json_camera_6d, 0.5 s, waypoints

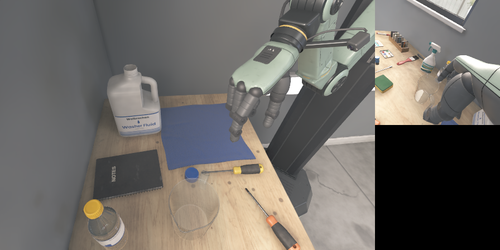R 136 5 407, -4 85 53, -84 26 -48, 56, tips 20 4 149, 20 106 150, 8 53 90, -14 48 80. Camera 594, 5 -69 -72
{"arm": {"position": [0.136, 0.005, 0.407], "rotation": [0.545, 0.462, -0.700, -0.838, 0.264, -0.478], "gripper": 0.056, "thumb": [0.020, 0.004, 0.149], "index": [0.020, 0.106, 0.150], "middle": [0.008, 0.053, 0.090], "ring": [-0.014, 0.048, 0.080]}}

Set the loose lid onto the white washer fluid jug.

{"arm": {"position": [0.098, 0.028, 0.514], "rotation": [0.116, 0.272, -0.955, -0.982, -0.115, -0.152], "gripper": 0.054, "thumb": [0.020, 0.005, 0.149], "index": [0.019, 0.106, 0.150], "middle": [0.008, 0.053, 0.090], "ring": [-0.014, 0.048, 0.080]}}
